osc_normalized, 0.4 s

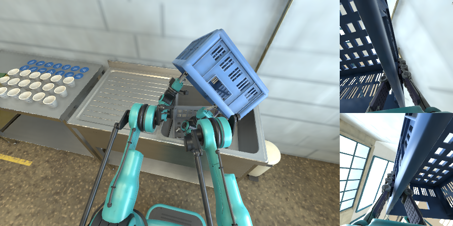R 607 -134 278, 18 -62 76, 16 78 60, 9. L 835 68 294, 54 -48 69, 84 22 -50, 10. Camera 53 17 827, 61 14 -78, 22 -98 0

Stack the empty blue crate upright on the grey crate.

[-0.045, 0.080, -0.221, 0.288, 0.279, 0.036, 1.00, -0.057, 0.092, -0.235, 0.293, 0.281, 0.044, 1.00]
